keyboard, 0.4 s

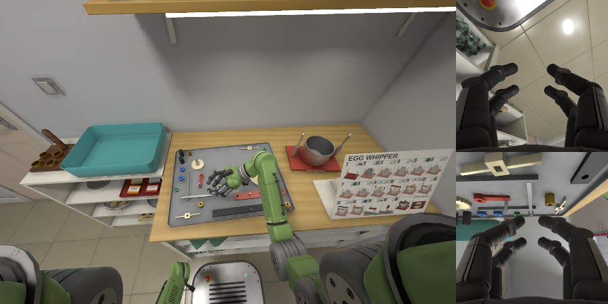R -71 627 322, -80 59 -10, 12 0 -99, 18, tips 18 -17 147, 18 17 146, -18 17 146, -18 -17 146. L -268 1073 4, -24 97 -11, -45 -21 -87, 40, tips 18 28 147, 18 -28 147, -18 -28 147, -18 28 147. Base. Camera 1583, 0 77 64, 100 1 0

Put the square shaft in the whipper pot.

R> a4 L> a4 f1 x1 B 0 62 0.0
